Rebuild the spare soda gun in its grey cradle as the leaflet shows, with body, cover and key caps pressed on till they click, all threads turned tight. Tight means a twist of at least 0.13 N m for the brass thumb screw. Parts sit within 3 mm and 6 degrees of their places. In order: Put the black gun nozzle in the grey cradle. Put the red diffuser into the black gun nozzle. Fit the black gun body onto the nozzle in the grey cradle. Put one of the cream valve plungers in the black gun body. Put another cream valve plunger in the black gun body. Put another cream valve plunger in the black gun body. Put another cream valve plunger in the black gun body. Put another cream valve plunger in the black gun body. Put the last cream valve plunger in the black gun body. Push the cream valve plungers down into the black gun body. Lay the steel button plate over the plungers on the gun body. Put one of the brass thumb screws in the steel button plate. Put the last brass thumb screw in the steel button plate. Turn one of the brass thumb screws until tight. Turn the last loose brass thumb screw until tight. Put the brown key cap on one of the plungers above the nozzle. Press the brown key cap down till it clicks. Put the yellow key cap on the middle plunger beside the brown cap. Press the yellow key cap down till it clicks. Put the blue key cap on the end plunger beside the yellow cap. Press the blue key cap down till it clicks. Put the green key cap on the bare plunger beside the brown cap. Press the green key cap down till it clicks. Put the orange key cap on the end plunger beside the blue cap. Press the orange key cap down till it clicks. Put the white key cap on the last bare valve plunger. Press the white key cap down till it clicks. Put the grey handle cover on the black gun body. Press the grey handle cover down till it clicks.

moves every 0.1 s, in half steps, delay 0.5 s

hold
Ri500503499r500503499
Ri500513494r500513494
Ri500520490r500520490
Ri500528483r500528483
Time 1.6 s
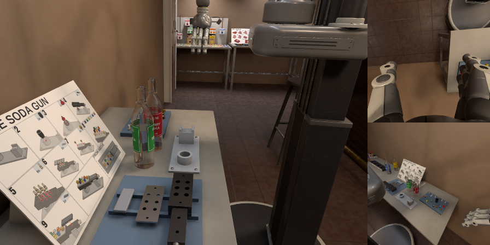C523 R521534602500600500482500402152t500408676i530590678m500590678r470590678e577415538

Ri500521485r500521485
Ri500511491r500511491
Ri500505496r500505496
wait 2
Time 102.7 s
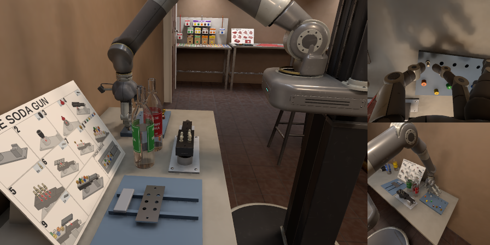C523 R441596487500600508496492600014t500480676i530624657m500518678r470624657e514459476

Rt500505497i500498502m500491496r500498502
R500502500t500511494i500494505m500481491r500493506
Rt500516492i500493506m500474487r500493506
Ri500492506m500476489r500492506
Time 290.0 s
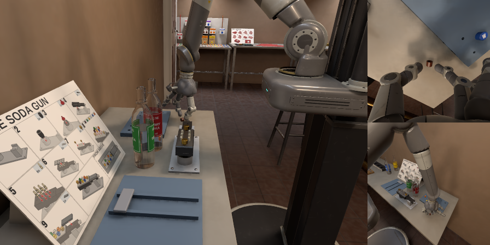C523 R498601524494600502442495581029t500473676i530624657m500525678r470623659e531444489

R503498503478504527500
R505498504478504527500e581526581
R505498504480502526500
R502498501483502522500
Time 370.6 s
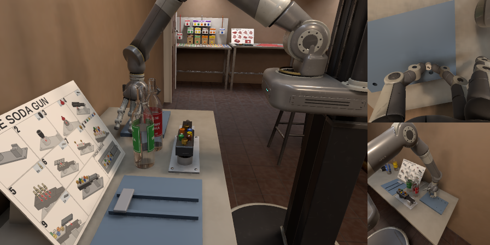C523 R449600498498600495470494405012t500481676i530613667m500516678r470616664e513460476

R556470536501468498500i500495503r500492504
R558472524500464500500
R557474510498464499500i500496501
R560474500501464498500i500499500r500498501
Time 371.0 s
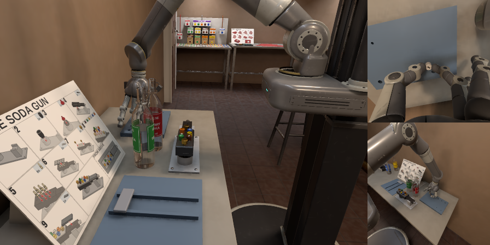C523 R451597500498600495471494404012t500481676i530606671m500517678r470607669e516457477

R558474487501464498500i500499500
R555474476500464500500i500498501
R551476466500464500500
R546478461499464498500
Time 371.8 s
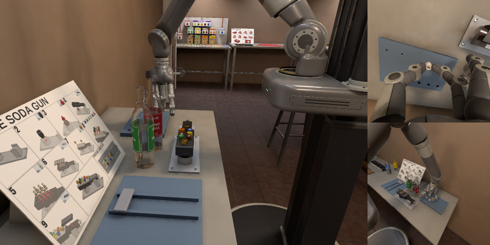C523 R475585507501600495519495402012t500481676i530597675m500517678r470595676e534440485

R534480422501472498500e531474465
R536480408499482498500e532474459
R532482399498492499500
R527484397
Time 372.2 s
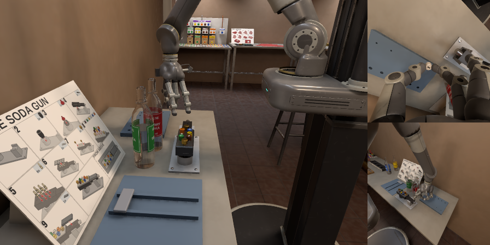C523 R486580496502600496549495413012t500481676i530595676m500517678r470595676e542433481

R519488395
R511492395
R502498397
R496504403
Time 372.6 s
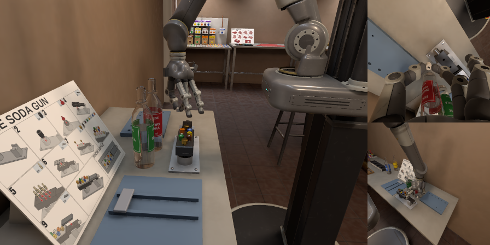C523 R494576479503600496566495425012t500481676i530595676m500517678r470595676e549427472

R488510424
R484514446
R486514469
R493512488
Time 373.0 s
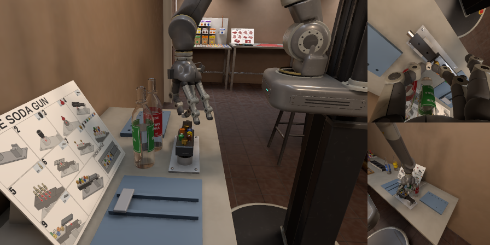C523 R499573456503600497567495426012t500481676i530595676m500517678r470595676e553423463

R496506499
hold
hold
hold
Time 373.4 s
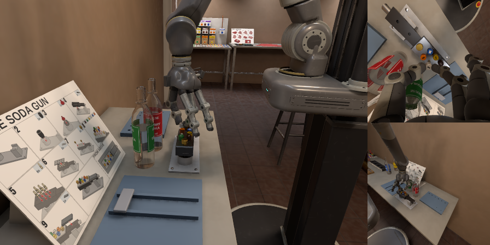C523 R497575438504600497567495426012t500481676i530595676m500517678r470595676e549425457

hold
R500500500
hold
hold
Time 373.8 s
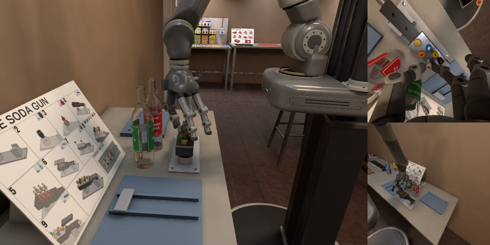C523 R496577437504600496567495426012t500481676i530595676m500517678r470595676e547426456

R503502503
R509504507499500498500
R507508506497500497500
R505510505
R501510502
R500508500
R500506500
R500506500
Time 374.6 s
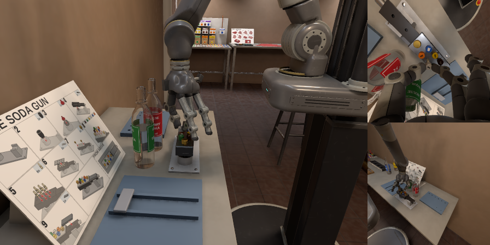C523 R496577437504600496567494426012t500481676i530595676m500517678r470595676e547426457

R502506501
R500506500
R500504500
hold
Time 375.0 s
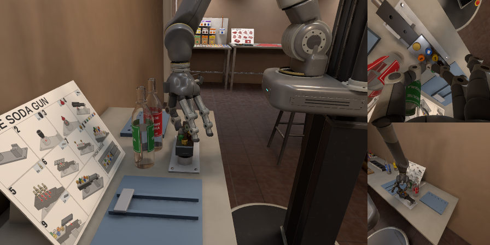C523 R497579438505600494567493426012t500481676i530595676m500517678r470595676e545427458

hold
Rt500504499m500494498
Rt500500501m500499500
Rt500498500m500501500
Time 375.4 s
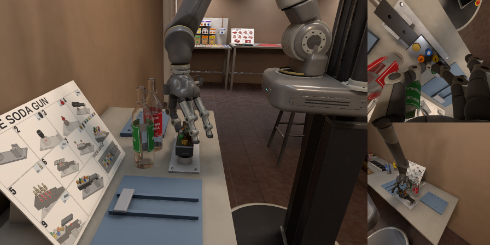C523 R497580438505600495567493426012t500481676i530595676m500517678r470595676e544428457

Rt500497500m500503500
Rt500496499m500504499
Rt500495500i500508496m500505500r500508496
Ri500517491m500505500r500517491
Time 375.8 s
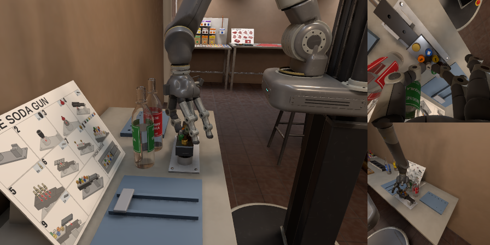C523 R497581438505600495567493426012t500481676i530595676m500517678r470595676e544428457

Ri500519489m500505501r500520488
Ri500516489m500505501r500519487
R500500500i500512490m500505501
R500498500i500510492m500505501r500509493
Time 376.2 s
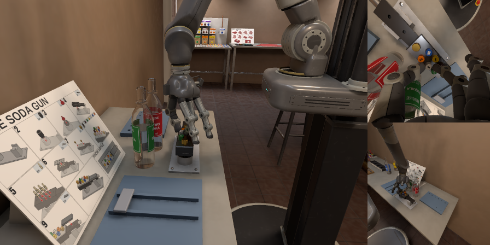C523 R497581438505600495567493426017t500478676i530595676m500519678r470595676e544428457

R500494500m500505501
R500486500i500504497r500503497
R499480502502504501500m500502501
R499482504505510504500m500498500
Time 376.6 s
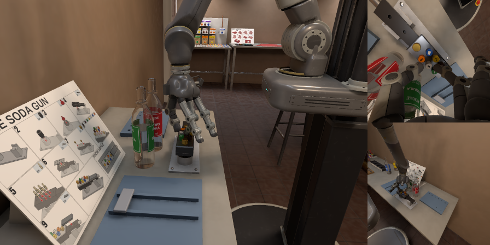C523 R497581438505600495567493426023t500475676i530614666m500522677r470615665e544428457

R498492506507516504500m500497500r500504496
R498498508509520505500
R495500511510522507500
R495500509510520507500
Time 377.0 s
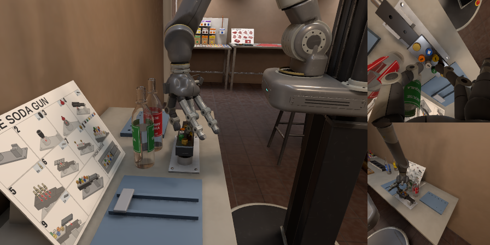C523 R497579438505600494567493426028t500475676i530624657m500526678r470623659e545427458

R495500509509516507500
R496502507507512504500
R499504504504508501500
R499508502
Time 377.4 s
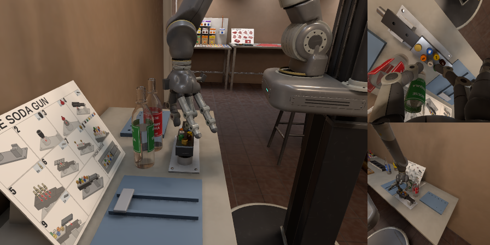C523 R496577439501600499558499419026t500475676i530625657m500524678r470622660e548426455

R498510499
R500512500
R502510501
R501510502
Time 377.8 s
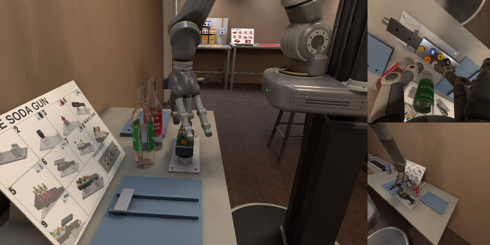C523 R495577441497600506547506412026t500475676i530625657m500524678r470622660e550425450

hold
hold
R502498501t500496500m500507502
R502490499t500489500m500516502
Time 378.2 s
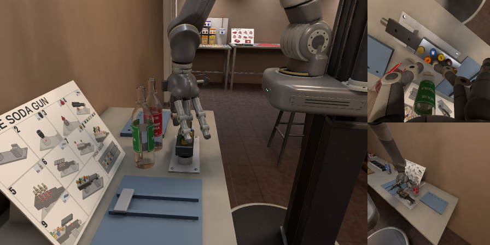C523 R495579442497600506545507411025t500475676i530625657m500523678r470622660e548426450

R504480485502498501500m500517501
R508472465500494500500m500508500
R510472441498486499500m500501499e526490480
R511476422498478499500e519494476
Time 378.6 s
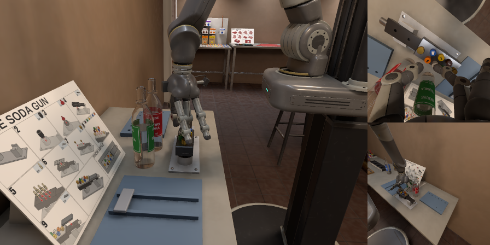C523 R495579442497600506545506411023t500475676i530625657m500521677r470622660e548426450

R505482414498472499500m500498500e507498481
R498490418497468497500m500499500e492506483
R490500423497464495500
R482508422497464497500
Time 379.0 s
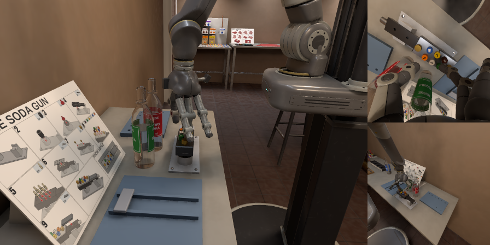C523 R496575438497600506547507412049t500465676i530625657m500537679r470622660e552424449

R472516428497466497500
R464522434497466497500
R457528440497466497500
R453530445497466497500
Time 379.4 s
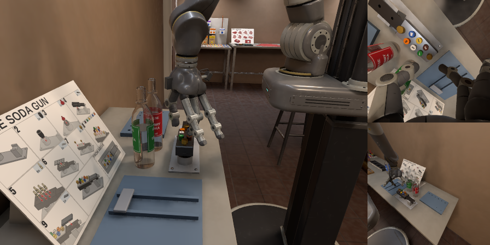C523 R497571420497600504564505424048t500464676i530625657m500535678r470622660e554424444

R449534453497464497500
R446536456497464497500
R443538457496466499500
R443540459496468499500
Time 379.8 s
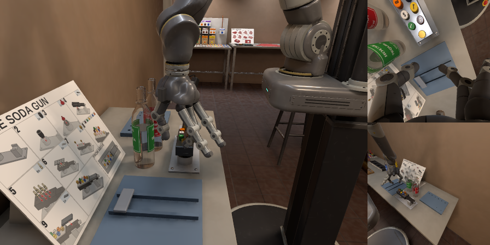C523 R493573405499600502581502441048t500464676i530625657m500535678r470622660e544430439

R441544457499470498500
R440546454499476498500
R451542461500486500500
R464532471499494502500
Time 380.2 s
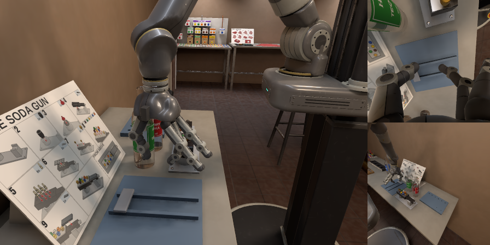C523 R480582392502600500595498469048t500464676i530625657m500535678r470622660e531441436

R480520482
R490512493
R497506497
hold
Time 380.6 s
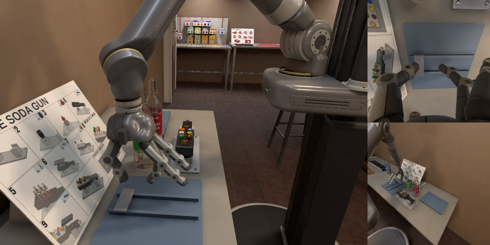C523 R469590383505600500599495490048t500464676i530625657m500535678r470622660e518456431

hold
hold
hold
hold
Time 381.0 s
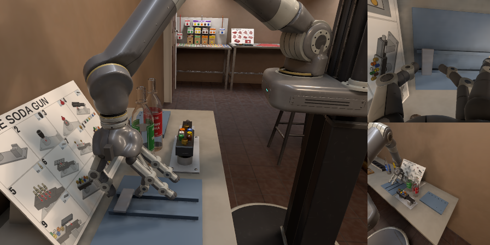C523 R462597378505600500600495494048t500464676i530625657m500535678r470622660e514464428

hold
R499510502t500506500m500495500r500503497
R498518501e498510491
R498522501t500506500m500495500
R498518499t500506500m500495500
R499512502t500506500m500495500
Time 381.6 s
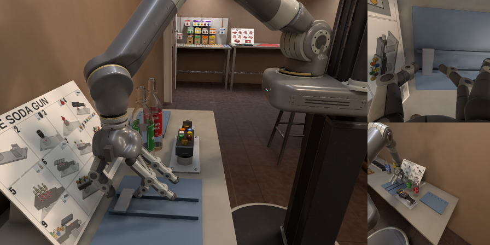C523 R462597377504600500600496494048t500464676i530625657m500535678r470622660e514464428

R499508502t500506500m500495500
R502504501t500506500m500495500
R502502501t500503499m500496499
Rt500507497i500497503m500488496r500501499
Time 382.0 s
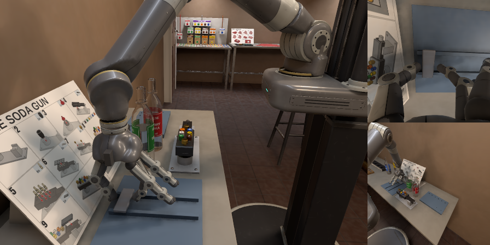C523 R461601378504600500600496494038t500469676i530625657m500530678r470621660e514466427

Rt500513495i500493506m500479492r500497503
Rt500514495i500492507m500478492r500493505
Rt500515495i500492506m500478492r500492506
Ri500492506r500492506
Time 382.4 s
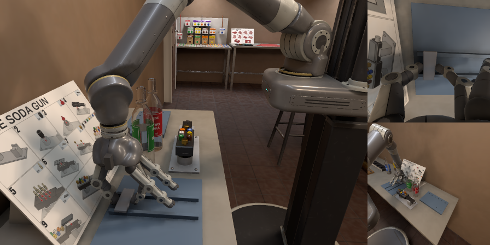C523 R461602378504600500600496494028t500474677i530625657m500526679r470621660e513467426

R500494500t500514495i500492506r500492505
R500488500i500492505r500494504
R500482500
R501478502r500495503
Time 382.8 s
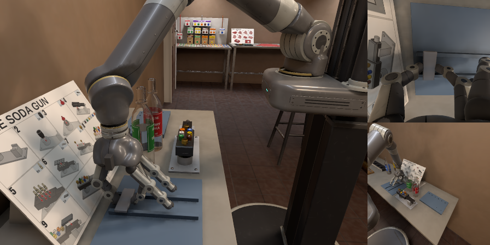C523 R461603378504600500600496494026t500475676i530619662m500525678r470617664e513467426

R512472510i500495503r500496502
R526466518i500493504
R547462534r500498501
R563458549r500497502
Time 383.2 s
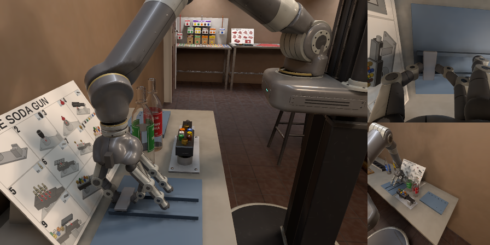C523 R461601378504600500600496494026t500476676i530610669m500525678r470607671e513466427

R568456561
R569458565
R568462569i500498500r500500499
R567464571
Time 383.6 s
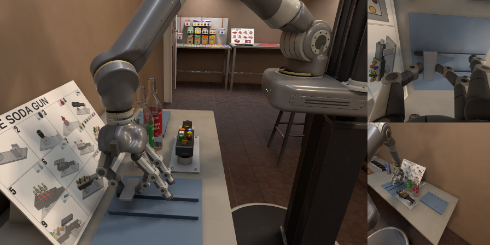C523 R465594381504600500600496494026t500476676i530601674m500525678r470602673e516460429

R564466576i500498501r500500499
R561468579i500497501r500496502
R556470582e560454539
R553474585501498498500e560458538
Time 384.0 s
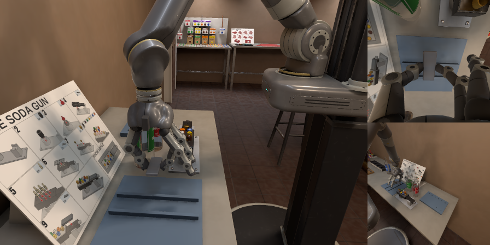C523 R481585394503600500600497494026t500476676i530599675m500525678r470600675e526445438

R548478590e556466538
R540482594
R533490596
R526496599
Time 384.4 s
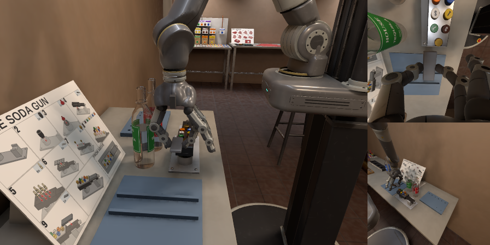C523 R495578411503600500600497494026t500476676i530595676m500525678r470598675e539432448

R515504602
R503514602
R489526592
R481532582e468520555
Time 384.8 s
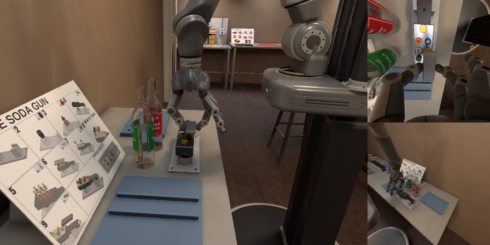C523 R505573432504600499600496495026t500476676i530594676m500525678r470596676e552424457

R478532562e465524557
R477530544e467524543
R486524521e476518527
R492514508e487510515
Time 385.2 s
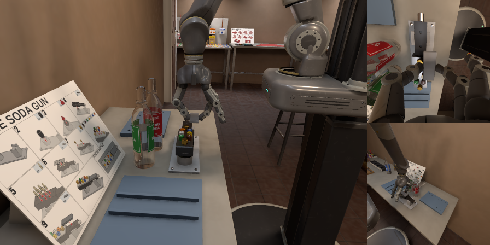C523 R507575454504600499600496495026t500476676i530594676m500525678r470596676e556422465

hold
hold
hold
hold
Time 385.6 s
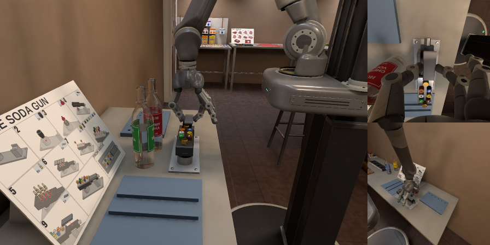C523 R502582467505600499600495495026t500476676i530594676m500525678r470596676e549427477

R500500500
hold
hold
R499504498
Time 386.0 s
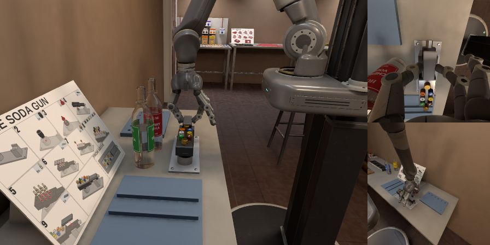C523 R502583467504600500600496495026t500476676i530594676m500525678r470596676e547429479

R497508497e492506508
R498508499e490508512
R500508500e493506510
R500506500e495508511
R500506500e495508511
R500506500e495506509
R500506500e495506509
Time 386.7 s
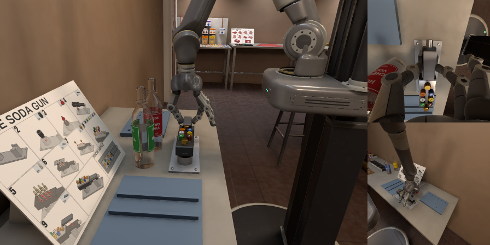C523 R502584467504600500600496495026t500476676i530594676m500525678r470596676e546430479

Re498504506
R500502500
hold
hold
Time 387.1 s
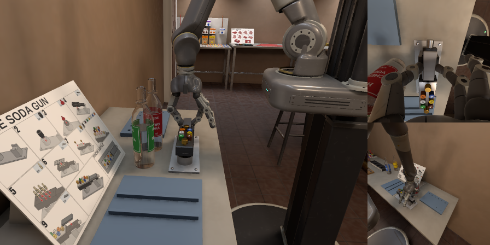C523 R501586467504600500600496495026t500476676i530594676m500525678r470596676e545431482

hold
R500498500t500507498m500489497
R500496500t500499500m500499500
R500492500t500498500m500501500
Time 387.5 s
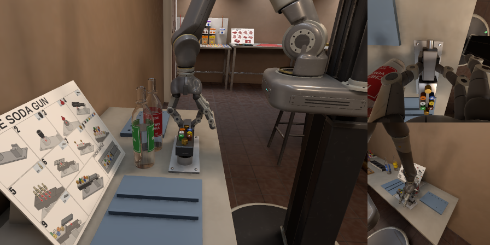C523 R501587467504600500600496495026t500476676i530594676m500525678r470596676e544432483

R500488500t500497500m500502500
R498482501500504500500t500497500m500503500
R495476503501508502500t500493500i500509496m500506500r500508496
R493480504500512506500t500494500i500516491m500504500r500517490
R491488504502518509500i500517491r500517490
R486496504502520509500i500516490r500516489
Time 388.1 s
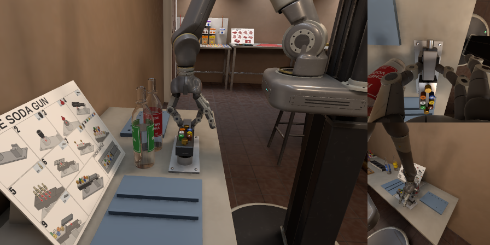C523 R501586467504600500600496495029t500474676i530594676m500526678r470596676e545431483

R484500506502520509500i500513491r500514490
R486500506500520508500i500511491r500510492
R488500505500516506500i500508494r500506495
R491502504501510504500i500505496r500503497
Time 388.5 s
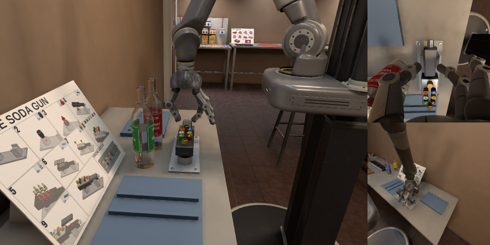C523 R500582467502600500599498489040t500468676i530602673m500531678r470603673e549429482

R495506503501504502500
R498512499
R500516500
R500516500
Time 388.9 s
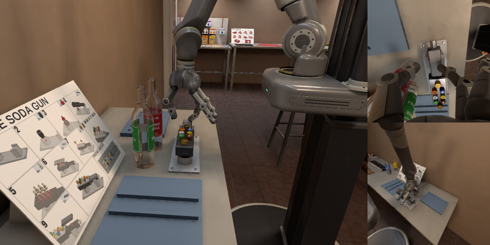C523 R497581469495600501596505474042t500466676i530620661m500532678r470621660e550428479

R499520502
R498518501
Rm500502503
Rm500503504
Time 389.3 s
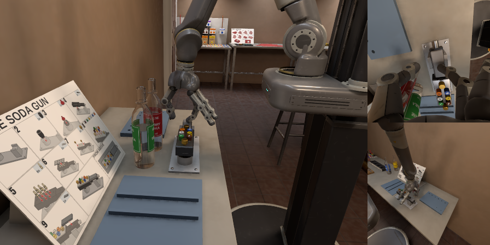C523 R496583469493600502595507469042t500466676i530625657m500531678r470624657e548428478

hold
R498512501t500494500m500510505
R498502501t500486500m500521505
R498488501t500479500m500533503
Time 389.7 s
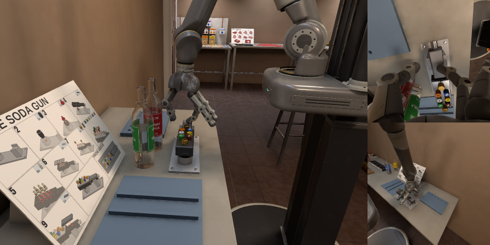C523 R496584469495600502595506469040t500466676i530625657m500530675r470624657e547429479

R506472500t500474500m500546500
R515454500499500502500t500472500m500545495
R523434498499500498500t500472500m500524497
R528422497499500496500t500470499m500515499
R531416494497500495500t500476499m500508501
